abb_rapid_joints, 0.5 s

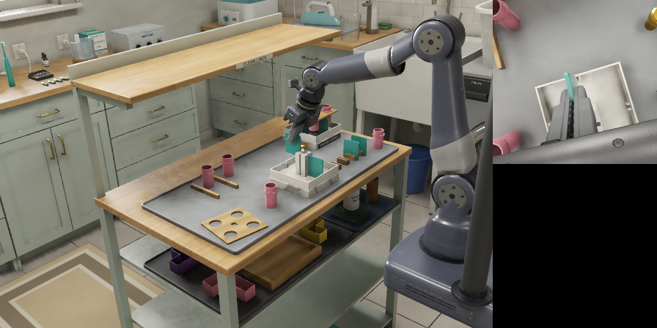R joints -7 19 88 -5 49 9, 553 31 149, 42 0 -91, 1 -100 0, 3. Torso joints 367. Base. Camera -414 1158 761, 65 -63 -42, -71 -70 -5
MoveAbsJ [-7.4,19.1,88.1,-5.1,48.7,9.3], vmax, fine, tool0;
g_MoveTo 2.9;
Set_torso [367.1];
Set_base [0.0,0.0,0.0];

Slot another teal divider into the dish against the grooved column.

MoveAbsJ [-7.3,20.0,89.1,-5.2,46.8,9.5], vmax, fine, tool0;
g_MoveTo 0.0;
Set_base [-0.1,0.0,0.0];
